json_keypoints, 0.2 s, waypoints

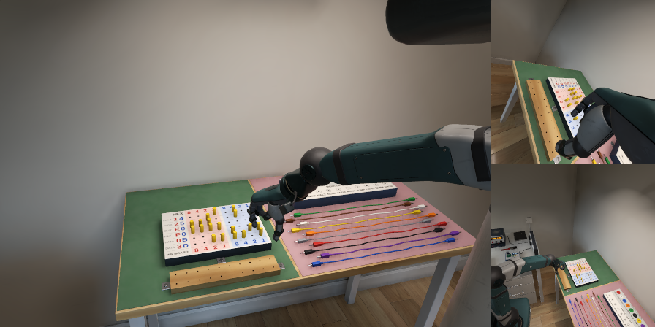R 382 325 183, 0 0 -100, 73 69 0, 34, tips 15 13 124, 15 81 125, 7 44 74. Camera -274 411 692, 89 -5 -45, -4 -100 3
{"arm": {"points": [382.3, 325.4, 302.6, 362.7, 306.6, 182.7, 401.9, 343.7, 182.6], "thumb": [14.9, 13.2, 124.2], "index": [15.1, 80.6, 125.2], "middle": [6.5, 43.8, 74.1]}}

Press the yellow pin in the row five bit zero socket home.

{"done": true}
